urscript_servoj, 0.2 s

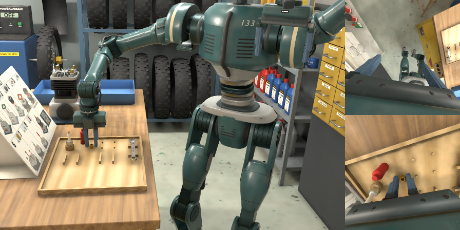R joints 26 70 -49 100 -112 73 -8, 378 -401 27, 0 2 -100, -56 83 1, 21. L joints -16 135 42 114 -44 87 -134, 345 233 440, 0 0 -100, 0 -100 0, 110. Torso joints 459. Base. Camera 1278 451 617, -81 -46 -36, -51 86 3
servoj([0.4526, 1.2160, -0.8598, 1.7496, -1.9536, 1.2674, -0.1423]) # right
rq_move(206) # right
servoj([-0.2767, 2.3536, 0.7260, 1.9940, -0.7646, 1.5187, -2.3392]) # left
rq_move(0) # left
set_torso([0.459])
set_base([0.000, 0.000, 0.0000])

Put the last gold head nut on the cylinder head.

servoj([0.4514, 1.2139, -0.8609, 1.7476, -1.9562, 1.2648, -0.1416]) # right
set_base([0.000, 0.000, 0.0004])
